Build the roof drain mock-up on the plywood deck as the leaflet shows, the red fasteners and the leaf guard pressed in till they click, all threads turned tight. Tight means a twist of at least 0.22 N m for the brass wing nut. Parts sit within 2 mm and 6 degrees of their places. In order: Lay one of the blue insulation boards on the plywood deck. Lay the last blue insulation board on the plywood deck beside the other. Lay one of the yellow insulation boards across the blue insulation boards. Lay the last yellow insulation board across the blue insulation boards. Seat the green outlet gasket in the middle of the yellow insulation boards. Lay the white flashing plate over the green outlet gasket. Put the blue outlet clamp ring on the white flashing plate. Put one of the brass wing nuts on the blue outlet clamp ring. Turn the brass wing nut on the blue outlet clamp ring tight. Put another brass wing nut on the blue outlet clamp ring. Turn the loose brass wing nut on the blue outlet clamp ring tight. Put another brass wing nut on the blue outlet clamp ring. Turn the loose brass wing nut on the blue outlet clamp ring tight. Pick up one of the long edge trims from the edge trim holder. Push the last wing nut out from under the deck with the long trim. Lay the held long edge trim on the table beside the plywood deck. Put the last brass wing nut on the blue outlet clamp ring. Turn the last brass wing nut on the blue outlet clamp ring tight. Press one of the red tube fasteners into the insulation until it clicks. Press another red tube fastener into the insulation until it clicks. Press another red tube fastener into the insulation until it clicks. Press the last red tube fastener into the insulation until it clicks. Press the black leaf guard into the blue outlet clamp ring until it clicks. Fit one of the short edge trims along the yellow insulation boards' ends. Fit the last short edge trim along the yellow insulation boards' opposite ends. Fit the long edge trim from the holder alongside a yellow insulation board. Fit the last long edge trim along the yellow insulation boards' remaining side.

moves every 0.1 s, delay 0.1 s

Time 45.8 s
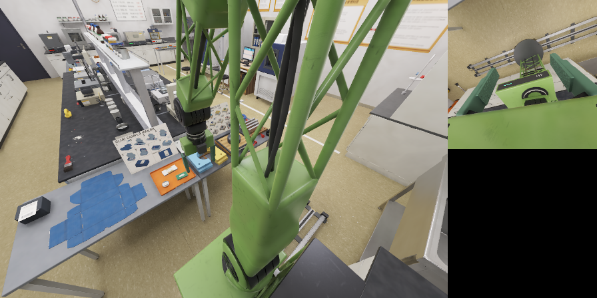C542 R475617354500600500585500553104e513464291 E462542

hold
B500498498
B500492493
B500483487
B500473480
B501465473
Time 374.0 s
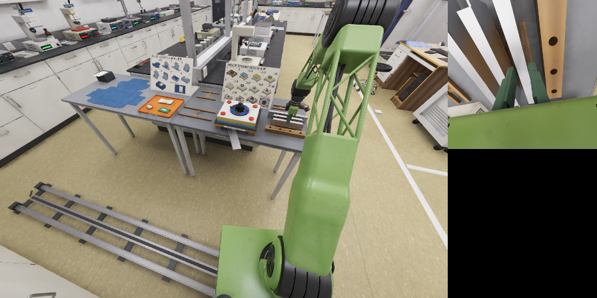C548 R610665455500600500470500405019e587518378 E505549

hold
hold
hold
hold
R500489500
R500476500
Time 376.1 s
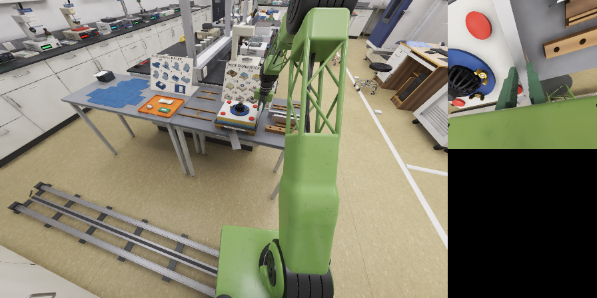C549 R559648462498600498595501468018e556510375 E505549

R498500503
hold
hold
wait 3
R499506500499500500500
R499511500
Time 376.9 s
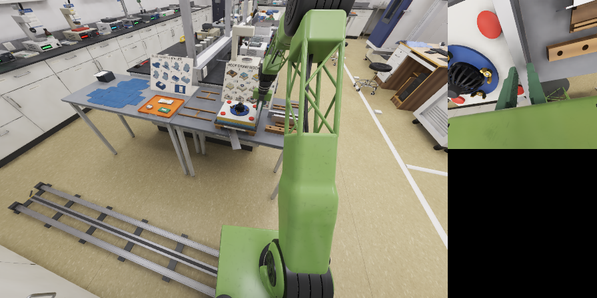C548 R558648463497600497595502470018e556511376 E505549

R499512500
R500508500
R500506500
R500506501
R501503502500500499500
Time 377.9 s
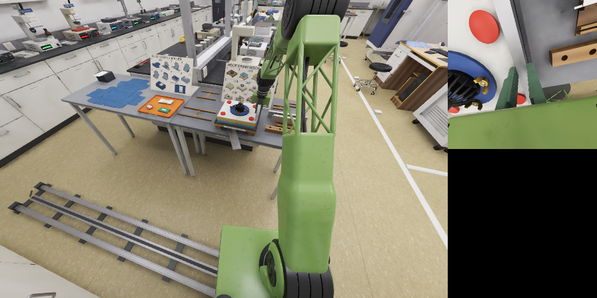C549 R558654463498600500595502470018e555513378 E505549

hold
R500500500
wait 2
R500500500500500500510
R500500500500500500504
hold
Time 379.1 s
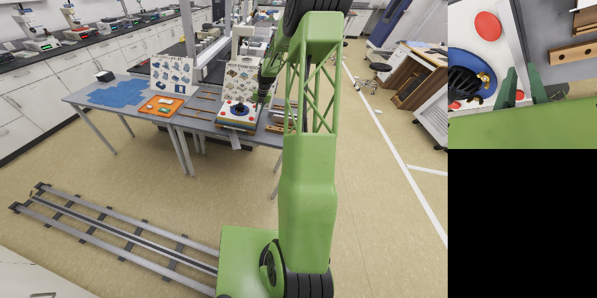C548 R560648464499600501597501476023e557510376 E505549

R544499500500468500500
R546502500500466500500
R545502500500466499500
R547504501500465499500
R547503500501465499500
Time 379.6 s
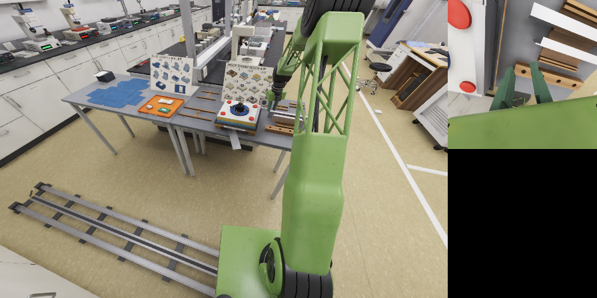C549 R585649464499600500593501537029e570512376 E505549

R548503500501465499500
R547502500500465499500
R547503500500465499500
R545504500500466500500
R539503500500471500500
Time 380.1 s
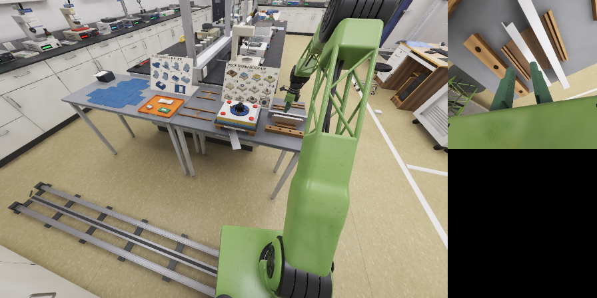C548 R610651463499600500551500586029e585516376 E505549

R528502501500479499500
R516500500500487499500
R507500500
R502501500500499500500
hold
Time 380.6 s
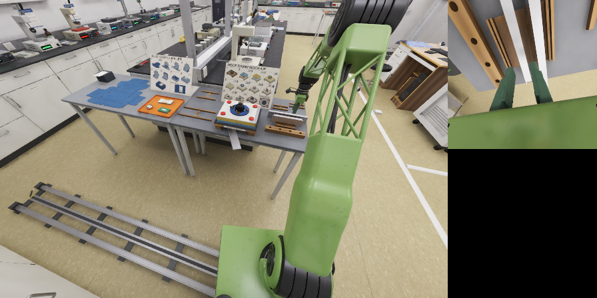C549 R618651463500600500531500595029e590518376 E505549

hold
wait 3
R492509503
R485518505
R486525504
R492526502
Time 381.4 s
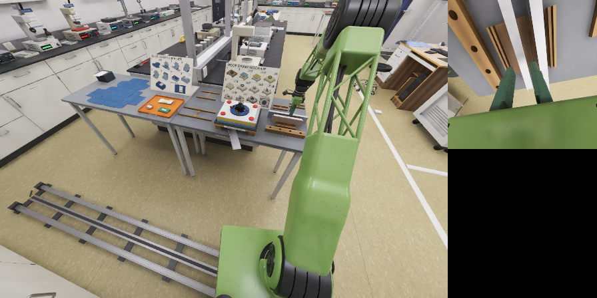C549 R614658465500600500531500595029e588521380 E505549

R496522501
R498517501
R499508500
hold
hold
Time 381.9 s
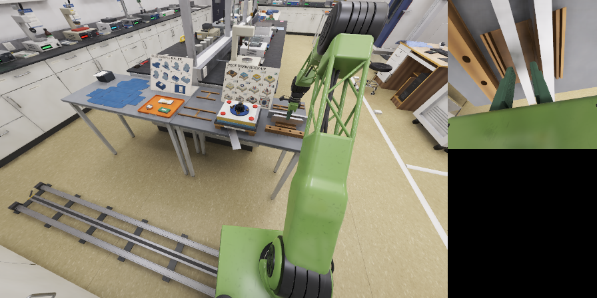C549 R613665465500600500531500595029e588524383 E505549

R501500500500499500479
hold
hold
hold
hold
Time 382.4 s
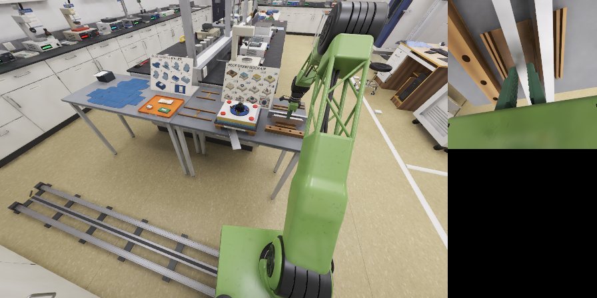C549 R613665465500600500530500595018e588525383 E505549

hold
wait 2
R500488500
R500476500
R499464500
R500458500
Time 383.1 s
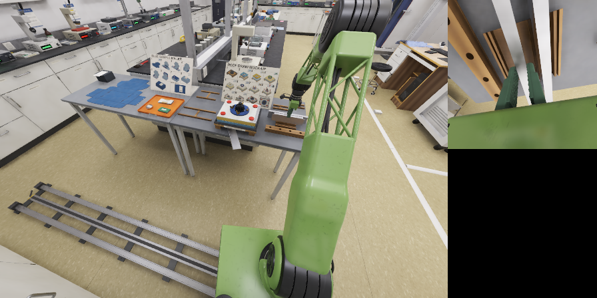C548 R613658465500600500530500595018e587520380 E505549

R500447499
R499439500500501500500
R494437501500503500500
R486440502500505500500
R468456504499512500500
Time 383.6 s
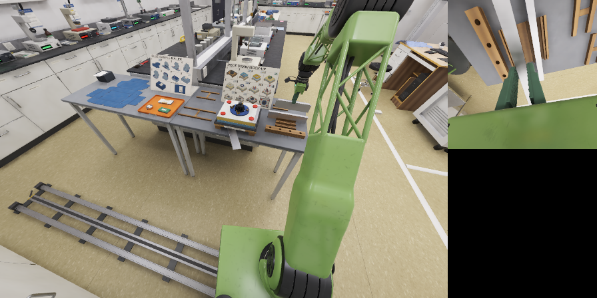C548 R611628465500600500533500594018e582507367 E505549

R451473507499519500500
R440489509499523500500
R437496509500524500500
R436500509499524500500
R436501509499525500500
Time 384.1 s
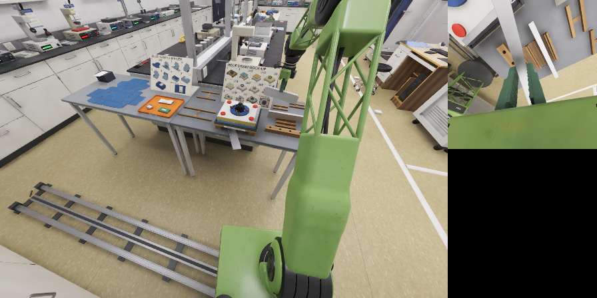C549 R582618470500600499566500575018e565504368 E505549

R436500509500525500500
R436500509500525500500
R435499509499525500500
R435500509499525500500
R436500509500525500500
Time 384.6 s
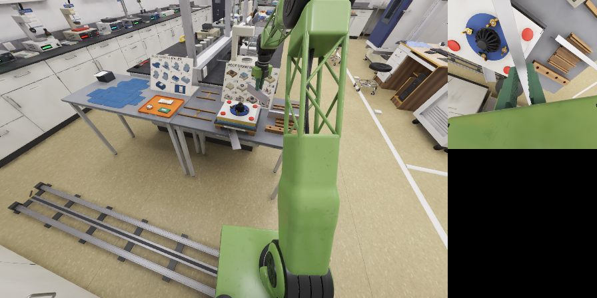C549 R547618475501600498593500537018e546507371 E505549

R436500509500525500500
R435500509499524500500
R436501509499524500500
R438507509500524499500
R443517508500522499500
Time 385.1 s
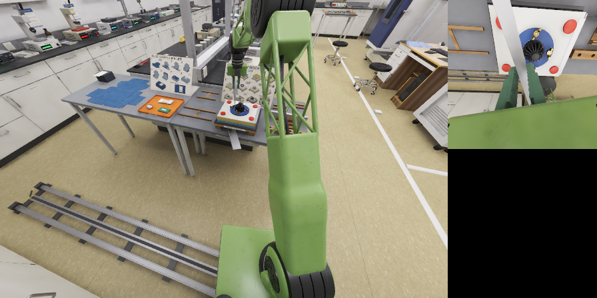C548 R512618480500600497600499491018e528513377 E505549

R458533506500516500500
R476546503500510500500
R491550502
R498546501
R501534499
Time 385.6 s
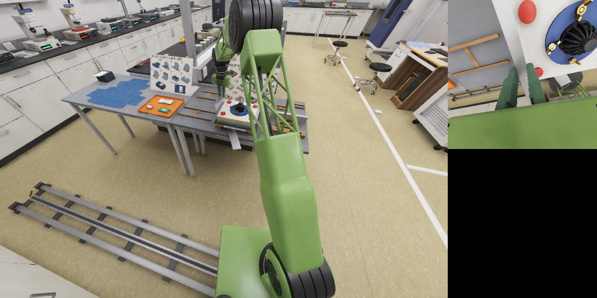C549 R496639482501600496595498470018e519524385 E505549

R500523499
R500510500
R501503500
hold
hold
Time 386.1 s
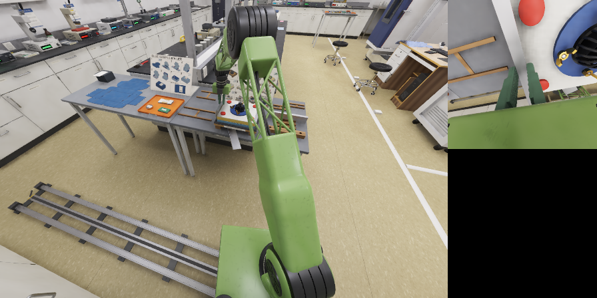C549 R497648482501600496595498470018e519527387 E505549

hold
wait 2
R500506500
R501512500500501501500
R501512501
R501508501
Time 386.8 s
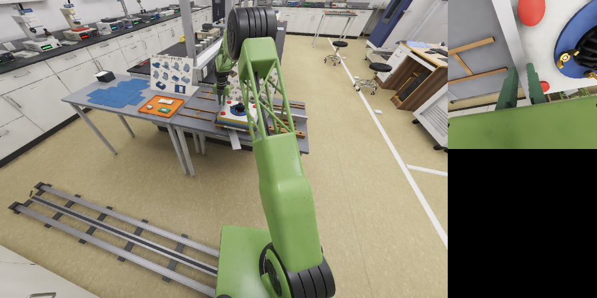C549 R497651482500600496595499469018e519528388 E505549

R500506501
R500505501500499500500
R500503502
R500501503501500500500
R500500501503500500500
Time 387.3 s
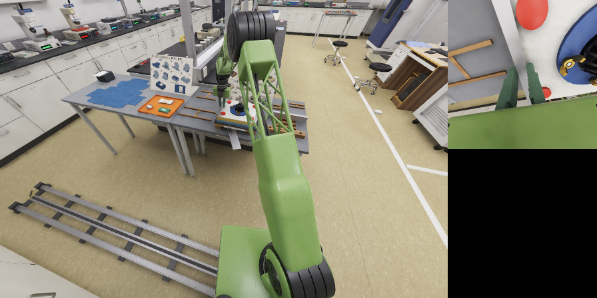C548 R497654483500600496595498470018e519530390 E505549

R499500499504500500500
hold
hold
R500500500500500500500
hold
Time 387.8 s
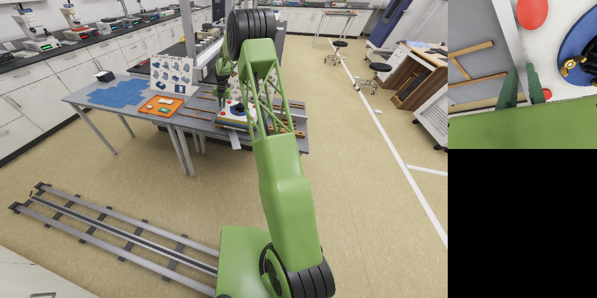C549 R497654483501600500595499470018e519528388 E505549

hold
R500500500500500500510
R500500500500500500504
hold
hold
hold
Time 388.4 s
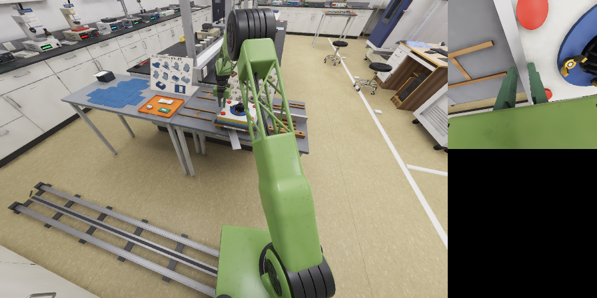C549 R497654483501600500595499470022e519528388 E505549

hold
R500493500
R500481500
R501465500500496500507
R502452500500490500500
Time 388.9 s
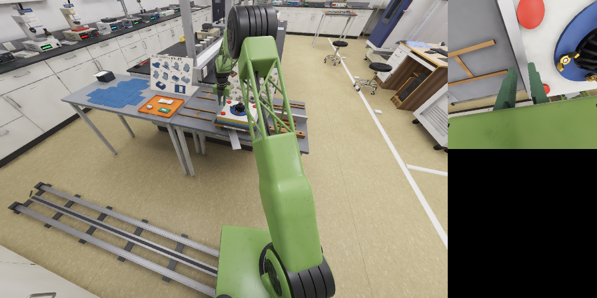C549 R497646483501600500596499472023e519525385 E505549

R514453499500485500500
R535467497500483500500
R553484496499482500500
R560494495499482500500
R563498495500483500500
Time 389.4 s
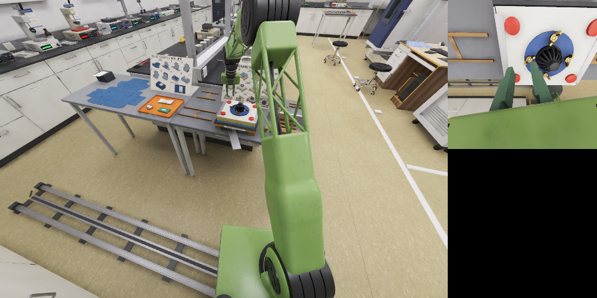C548 R517631481501600500600499503029e532515379 E505549

R565500495500483500500
R565500495500483500500
R564501495500483500500
R564500494500483500500
R564500495500483500500
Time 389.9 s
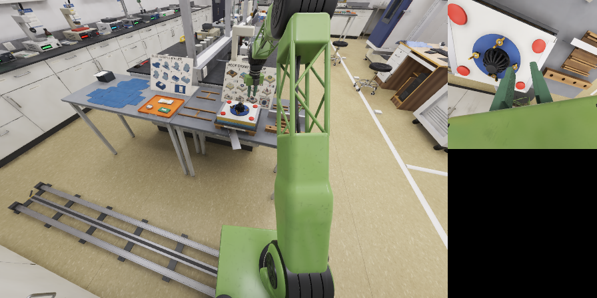C548 R553631478500600500594500535029e551511377 E505549

R564500495500483500500
R564500495500483499500
R565500495500483499500
R564500495500483500500
R565500495500483500500
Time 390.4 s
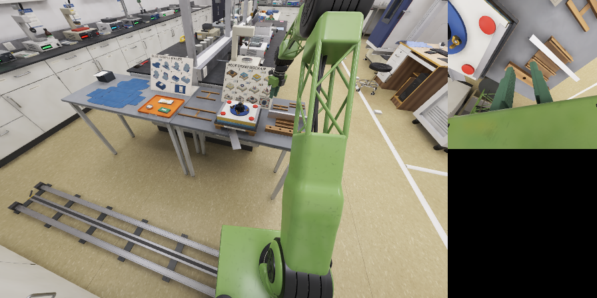C549 R588631475500600500578500563029e571512375 E505549

R564500495500483499500
R564500495500483499500
R564500494500483500500
R559506495500483500500
R548519496500483500500
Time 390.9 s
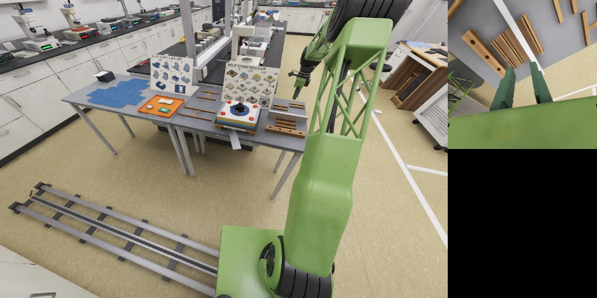C548 R622632472500600500553500585029e590515374 E505549

R532532498500484499500
R516538499500486499500
R504537500500489500500
R500529500500492500500
R500517499
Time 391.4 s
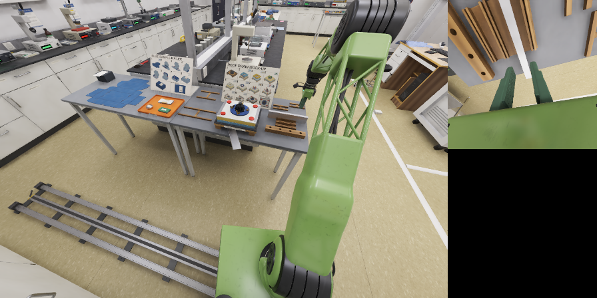C549 R631650471499600500532500595029e597524380 E505549

hold
R500501500500499500500
hold
hold
hold
